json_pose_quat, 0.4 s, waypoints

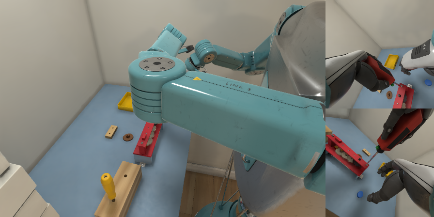R 403 -256 170, 0 2 -100, 100 8 0, 70, tips 15 4 125, 24 89 125, 7 89 125. L 477 -192 268, 3 -4 -100, -85 53 -5, 36, tips 15 -18 124, 24 -68 126, 6 -68 126. Base. Camera 254 418 657, 22 -74 -63, -96 -29 0
{"right": {"position": [0.403, -0.256, 0.170], "rotation": [0.009, -0.680, -0.733, -0.008], "gripper": 0.070, "thumb": [0.015, 0.004, 0.125], "index": [0.024, 0.089, 0.125], "middle": [0.007, 0.089, 0.125]}, "left": {"position": [0.477, -0.192, 0.268], "rotation": [0.004, -0.484, 0.875, -0.026], "gripper": 0.036, "thumb": [0.015, -0.018, 0.124], "index": [0.024, -0.068, 0.126], "middle": [0.006, -0.068, 0.126]}, "base": [0.000, 0.000, 0.000]}

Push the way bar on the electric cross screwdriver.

{"right": {"position": [0.400, -0.267, 0.073], "rotation": [0.002, -0.677, -0.736, 0.000], "gripper": 0.071}, "left": {"position": [0.476, -0.192, 0.270], "gripper": 0.021, "thumb": [0.017, -0.050, 0.114], "index": [0.022, -0.049, 0.119], "middle": [0.005, -0.049, 0.117]}, "base": [0.000, 0.000, -0.001]}
